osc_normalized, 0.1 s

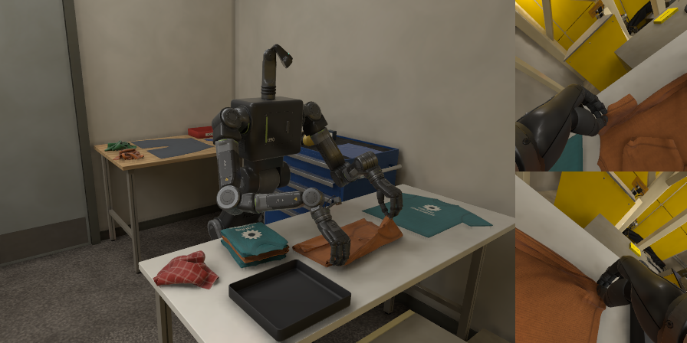R 564 -127 830, 8 0 -100, 100 0 8, 0, tips 14 48 120, 16 61 126, 3 58 125, -12 52 122, -28 54 110. L 538 166 914, 17 0 -98, -98 0 -17, 0, tips 16 -42 122, 21 -56 125, 4 -55 124, -12 -51 122, -28 -54 109. Base. Camera 1323 -1035 1482, -77 57 -29, 59 81 2

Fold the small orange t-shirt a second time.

[-0.004, -0.001, 0.013, 0.001, -0.024, -0.001, 1.00, 0.000, 0.000, 0.000, 0.000, 0.000, 0.000, 0.000, 0.000, 0.000, 0.000, 0.000, 0.000, 0.000, 0.000, 0.000, -0.044, 0.000, -0.003, -0.001, -0.014, 0.000, 1.00, 0.000, 0.000, 0.000, 0.000, 0.000, 0.000, 0.000, 0.000, 0.000, 0.000, 0.000, 0.000, 0.000, 0.000, 0.000, 0.000, 0.000, 0.000]
